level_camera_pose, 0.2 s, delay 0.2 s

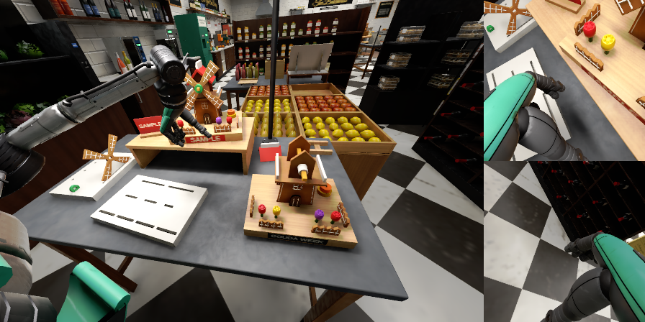R 529 158 -107, 0 100 0, 89 -1 45, 96, tips 15 -12 123, 21 106 124, 4 106 125, -13 107 122, -28 104 102. L -172 250 448, 37 92 12, 90 -33 -29, 96, tips 15 11 123, 22 -104 125, 6 -100 126, -10 -41 66, -22 -39 59. Base. Head 25 30. Camera 451, -4 62 79, 100 7 0
R632539223500600500589499545096t500500500i500500500m500500500r500500500l500500500 L457562362537592512590467471096t500500500i500500500m500500500r500500500l500500500 B500500500 E500500

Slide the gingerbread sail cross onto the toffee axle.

L455562362537592512590467471088t500494501i501509500m501505499
